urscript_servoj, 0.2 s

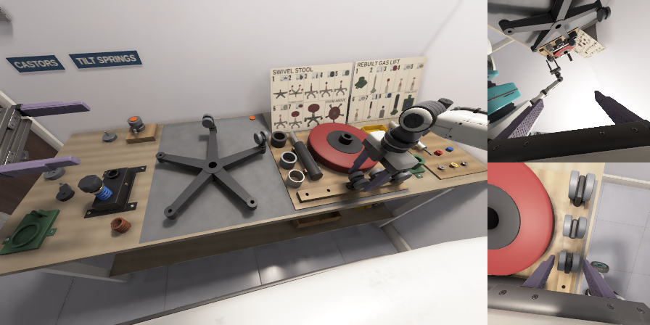R joints 66 86 -79 101 85 -77 107, 378 -489 80, 0 0 -100, -100 1 0, 70. L joints 43 49 -17 62 140 -101 84, 494 285 331, 0 -100 0, 95 0 31, 128. Torso joints 345. Base. Head -12 50. Camera 145 -16 560, 63 -13 -77, -21 -98 0
servoj([1.1520, 1.4972, -1.3843, 1.7689, 1.4908, -1.3481, 1.8630]) # right
rq_move(116) # right
servoj([0.7584, 0.8498, -0.2914, 1.0738, 2.4426, -1.7669, 1.4729]) # left
rq_move(0) # left
set_torso([0.345])
set_base([0.000, 0.000, 0.0000])
set_head([-0.2098, 0.8733])

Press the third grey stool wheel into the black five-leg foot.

servoj([1.1388, 1.4914, -1.3918, 1.7624, 1.4846, -1.3280, 1.8628]) # right
rq_move(195) # right
servoj([0.7574, 0.8503, -0.2908, 1.0750, 2.4433, -1.7666, 1.4729]) # left
set_base([0.000, 0.000, 0.0003])
set_head([-0.2069, 0.8721])
